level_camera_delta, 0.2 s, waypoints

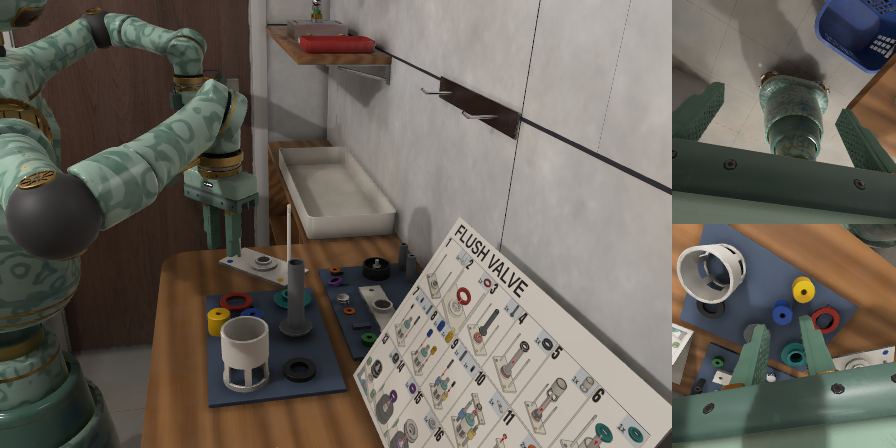R -164 404 823, 0 100 1, -82 -1 57, 31. L -331 393 1366, 0 100 0, 49 0 -87, 110. Base. Camera 594, 1 40 91, 100 -3 0

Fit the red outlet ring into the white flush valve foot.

R499499500501500499500 L501500499 B499500502
